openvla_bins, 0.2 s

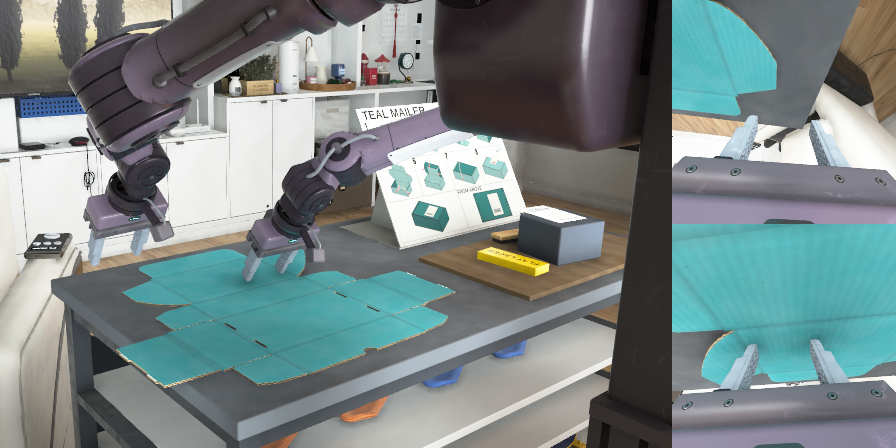R -125 80 1350, -39 65 65, -77 15 -62, 60. L -349 44 1212, -36 65 67, -77 20 -61, 60. Base. Camera 462, 2 -96 -27

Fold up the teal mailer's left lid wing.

127 115 124 128 128 128 139 122 138 124 124 126 134 139 128 128 128
